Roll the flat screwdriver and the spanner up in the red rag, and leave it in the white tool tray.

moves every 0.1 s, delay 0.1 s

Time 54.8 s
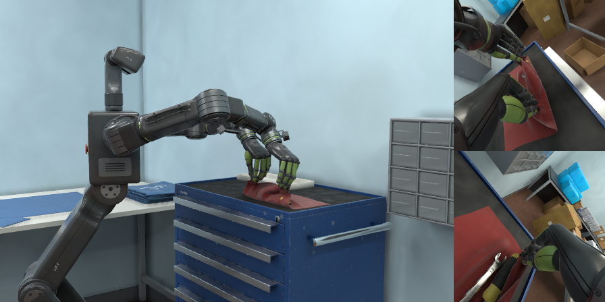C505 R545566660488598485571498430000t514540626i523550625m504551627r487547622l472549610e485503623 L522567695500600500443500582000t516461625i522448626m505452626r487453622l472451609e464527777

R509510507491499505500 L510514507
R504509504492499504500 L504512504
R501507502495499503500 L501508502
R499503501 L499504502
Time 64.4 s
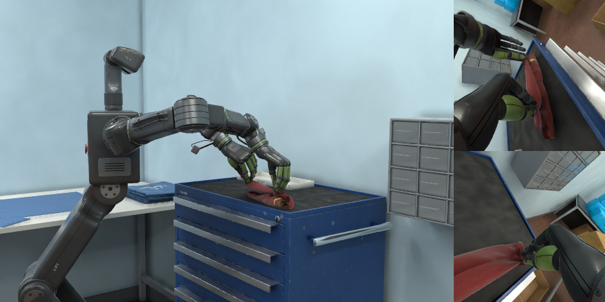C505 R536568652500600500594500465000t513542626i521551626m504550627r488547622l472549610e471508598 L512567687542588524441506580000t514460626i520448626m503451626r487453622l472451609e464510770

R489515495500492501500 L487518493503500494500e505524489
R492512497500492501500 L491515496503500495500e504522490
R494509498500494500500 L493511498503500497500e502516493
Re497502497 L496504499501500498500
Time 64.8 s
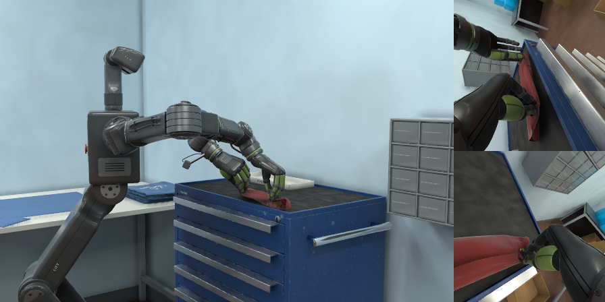C505 R532573650500600500597500476000t513542626i521551626m504550627r488547622l472549610e466512592 L508574684548583529440507580000t514460626i520448626m503450626r487453622l472451609e466520766

R497503500 L498501500
Ri499487495
hold
hold
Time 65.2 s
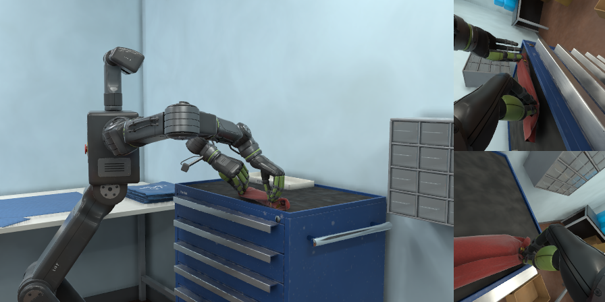C505 R532574649500600500597500477000t514542626i522550626m504551628r488547622l472549610e465512591 L507575684549582529440507580000t514460626i520448626m503450626r487453622l472451609e466521765

R498503501
hold
Rt502515495i498495498m500498497r499506501l498505501 Lt502486495i500507497m501500499r499494502l498495501e500503500
R498502501t501488501i500518503m499520501r498524504l495520503 L499498501t501511502i502484503m500478503r498475504l495479503e501508500
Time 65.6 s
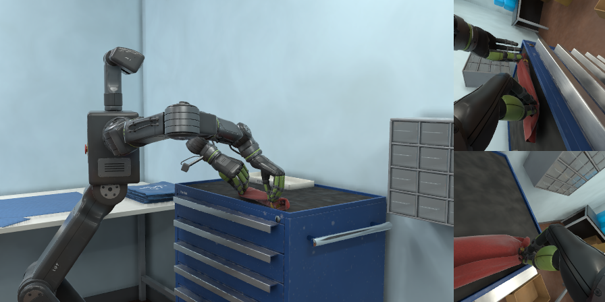C505 R532574649501600500597500477000t514542626i523550626m504551628r488547622l472550610e465512591 L507575684549582529440507580000t514460626i520448626m503450626r487453622l472451609e466521765

Rt501466501i500538502m499542499r498542502l498541499e501499500 L498497501t501538501i501463502m500463502r499456502l498459499e500510500
R499501501t503460500i500549499m500543498r500538499l503538496 Lt501544500i500461500m500456499r501459498l501461496e500507501
R498498500t501465497i498542495r502523497l504525494 L498497500t500533497r502478497e500508500
R497491499t500481497i498530492m501511498r502512497l503512495 L498488499t500515497i499485497r502488497l503489496e501506499
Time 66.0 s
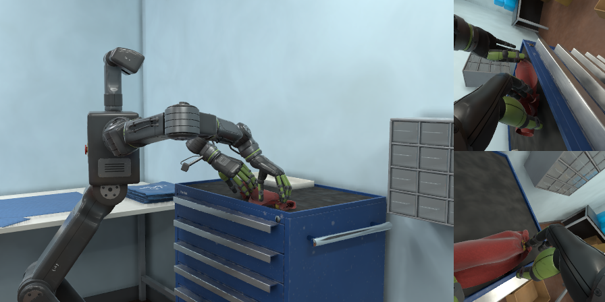C505 R532574650500600500597500477067t515508627i522586629m504593626r486590624l470591609e465513591 L507575684549582529440507580071t515496627i522412628m503408627r486408624l469408609e466525766

R498485500501498500500i499514494r501508498 L498485500499498501500l502494497
R499483502501496500500i501500499m500501500 L499483502496494502500
R500486503502492500500i501495502 L502486503492488503500
R503489506503488500500 L506489505488483505500
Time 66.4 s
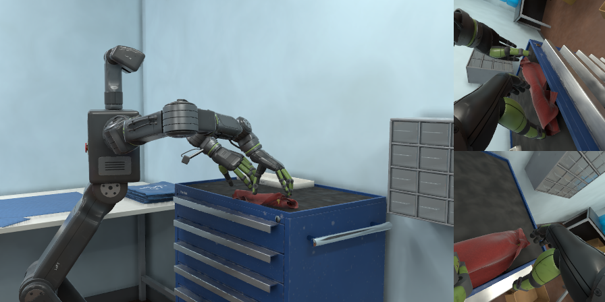C505 R532568650500600501598501482091t515495624i521603624m504599625r487599621l472598606e464511590 L507569684545584529435509576089t515505625i521401626m504401626r488400622l472401605e466525766

R505496507504485501500i500497501 L508494507485479506500
R505499508504484501500 L510497508484477507500
R506499508504484500500 L511498509484477507500e501500498
R506499509504483500500 L510498509484477507500e501493499
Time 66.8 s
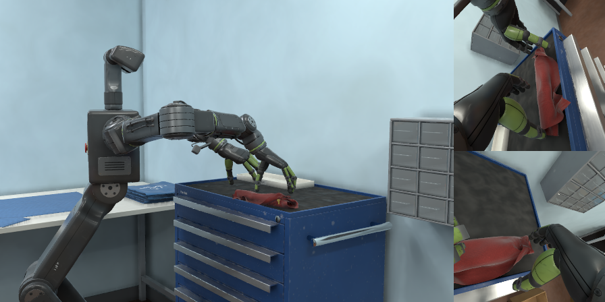C505 R534567653497600506600502505089t515495624i521599625m504599625r487600621l472598606e462512589 L511567686528594520414515548089t515505625i521401626m504401626r488400622l472401605e466529765

R505500508504483501500 L510496509484477507500e501495500
R505498508505483500500e502501501 L510496509483477507500e500492501
R506500509505484500500e503501502 L510499510484477507500e499494502
R506500508504484500500e503501502 L510498510484477507500e500493501
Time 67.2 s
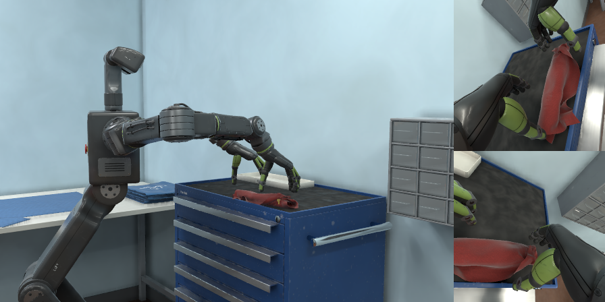C505 R537567656494599512595502530089t515495624i521599625m504599625r487600621l472598606e462514588 L515567690512599503401512512089t515505625i521401626m504401626r488400622l472401605e466526766

R505500509503485500500e507504505 L509499508485479506500e501495500
R503501509503487500500e508506505 L508500505487482505500e499501497
R500503509503490500500e507505505 L506503501491487504500
R497503508502495500500e504502503 L505504498495493502500
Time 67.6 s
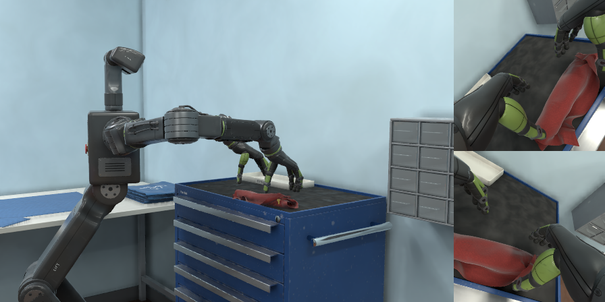C505 R539568660490598515586501550089t515495624i521599625m504599625r487600621l472598606e465515590 L520567691505599485402501480089t515505625i521401626m504401626r488400622l472401605e466525767

R496503506500498500500 L502502497498497500500
R497501503 L500500499
L499499501500500500500
hold
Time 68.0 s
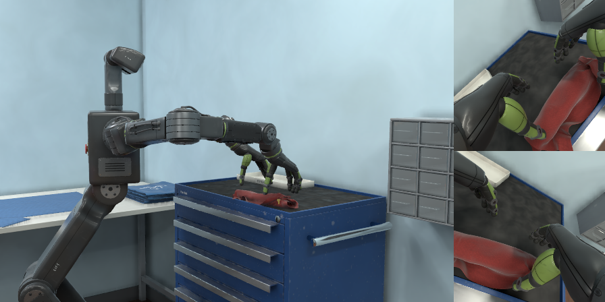C505 R538570662489598516585501553089t515495624i521599625m504599625r487600621l472598606e466516591 L521568690504598482403500476089t515505625i521401626m504401626r488400622l472401605e466526765

Rt500502500i500499500m500499500r500498500l500499501 Lr500501500l500497499
R498499500t500504501i500498501r500496500 L495500499500498500500t500496500i500504500m500509500r500505500l500505502
R496500499500498500500t500509501i500495501m500498500 L490502495500494499500l500507503
R494503498501497500500t500504500i500498500m500499500 L486505492500491499500t500496500i500504500m500504500r500505500l500505502
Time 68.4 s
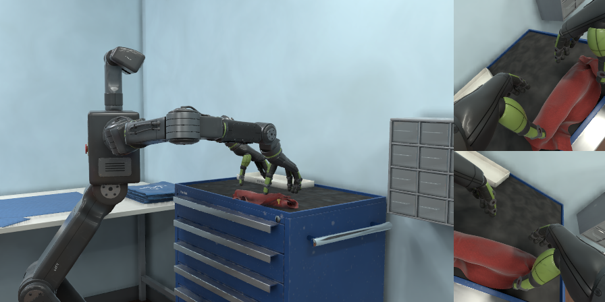C505 R538570662489598515585501553085t515497625i521598626m504598625r487597621l472596606e466516591 L520569690504598482404500474083t515503625i521404626m504406626r488403622l472404607e466526765

R493505498501497500500t500507501i500497500m500498500 L483508490499490500500t500497500i500503500m500502500r500505500l500501500
R495510499500498499500t500497499i500502499m500499500 L487512493500492500500t500497500i500504500
R497514500500498499500i500500499m500498500 L492516497500496500500t500497500
R498516501500499500500m500499500 L497517500t500497500i500501500
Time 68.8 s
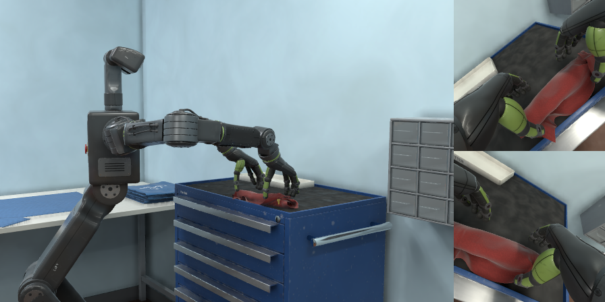C505 R536574661489598516582500557079t515502625i521595626m504596625r487596621l472596606e465518590 L515573686507598483408500462074t515498625i521409626m504409626r488409622l473411609e466529760

R499514501t500498500 L498515501t500501500i500499500l499496499
R498509501 L498509501t500495500i500502500m500502499
L498503501t500501500i500499500m500500499r500502500l499499500
Lt500494500i500502500m500501500r500505500l500503501
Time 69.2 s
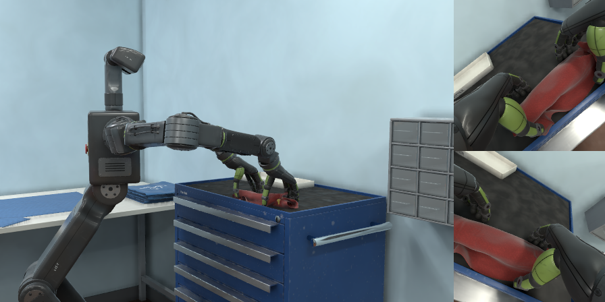C505 R536579661489598516582500557082t515498624i521595625m504596625r487596621l472596606e465520590 L514579686507598482408499461070t515495625i521410626m504411625r488409622l472408608e466532760

Lt500501499i500500499m500499500r500499500l500499500
R499499501 Lr500498500
Rt500508500i500490500m500492500r500491500l500496502 Lt500495500i500506500m500508500r500508500l500508500
Rt500511500i500486500m500488500r500487500l500493503 Lt500487500i500514500m500512500r500512500l500512500
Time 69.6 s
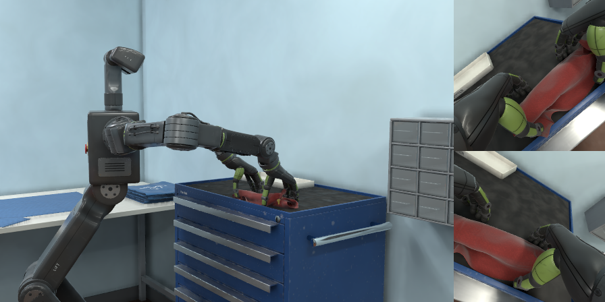C505 R536579661489598516582500557081t515499625i521594625m504595625r487595621l472596606e465520590 L514579686507598482408500461070t515495624i521410625m504410625r488410622l472409609e466533760

Rt500511500i500487500m500488500r500488500l500492502 Lt500487500i500513500m500512500r500512500l500511500
Rt500510500i500487500m500488500r500488500l500489501 Lt500489500i500512500m500512500r500512500l500511500
Rt500510500i500488500m500488500r500488500l500488500 Lt500491500i500512500m500512500r500512500l500512500
Rt500510500i500488500m500488500r500488500l500488500 Lt500491500i500511500m500512500r500513500l500512500
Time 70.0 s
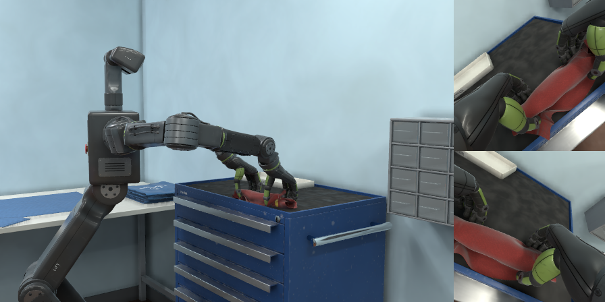C505 R536579661489598516582500557054t515510625i521576625m504582626r487579621l472583609e465520590 L514579686507598482408499461039t515480624i521427625m504427625r488427622l472426609e466533760

Rt500498499i500488500m500500499r500488500l500488500 Lt500490500i500512500m500512500r500508500l500505500
Ri500488500r500488500l500488500 Lt500490500i500505500m500505500r500506500l500505500
Rt500505500i500497499m500496499r500499500l500497500 L499499500t500496500i500505500m500505500r500504500
Rt501515500i500496498m500492500l501500500 Lt500495500l500503500
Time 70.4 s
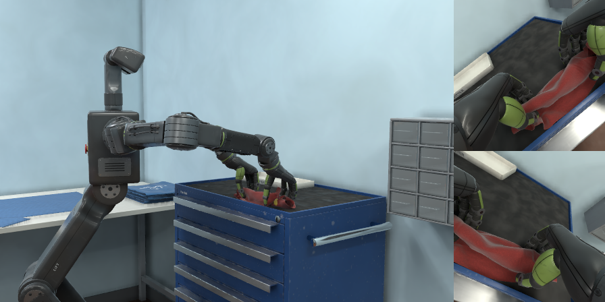C505 R536579661489598516582499557053t515506624i521567626m504581625r487563622l472568609e465520590 L514579686507598482408500461018t515471625i521438625m504437626r488438622l472436609e466533760

Rt501523498i499493497m500491499r500503500 Lt500493498i500504499m500503499r500506500l500506500
Rt502523497i499491497m500492498l500499500 Lt501485496i500507498m501506498r500506500l500506500
Rt502523497i499490497m500491498r500499500 Lt501481494i500509497m501508497l500505500
Rr500498500l500498500 Lt501484495
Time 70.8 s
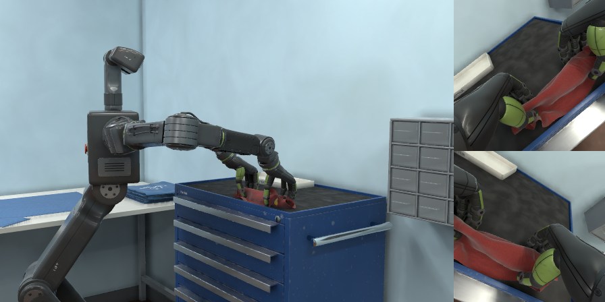C505 R536579661489598516582500557048t514510624i521568625m504578626r487567622l472569609e465520590 L514579686507598482408500461012t516467624i521442625m504437626r488445622l472442609e466532759

Rt502517498i500496499l500498500 Lt500489496i500505498m500507497
Rt501511500i500500501m500490499r500498500 Lt500495498i499503499r500501500
Rt501512499 Lt499501500i499500500m500505498l500501500
Rt501514499i500498500m500490499r500498500l500499500 Lt499500500
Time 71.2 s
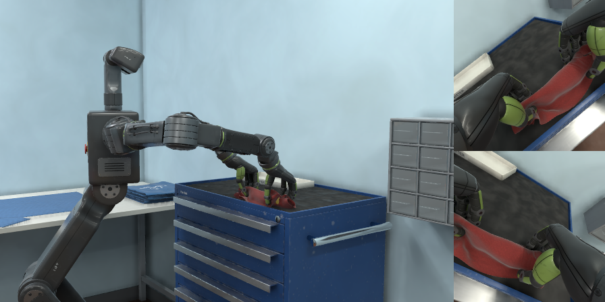C505 R536578661490598516582499557042t514513624i521561624m504579626r487565622l472567609e465520590 L515579686507598482408500461005t516461622i521444624m504438626r488446622l472444609e466532759

Rt501516498i500497499m500489498l500498500 Li500501500
Rt502518498i500496499m500488498r500498500 Lt500498500
Rt502519497i500496499
Rt502520497i500495499 Lt500499500
Rt502521497m500487498
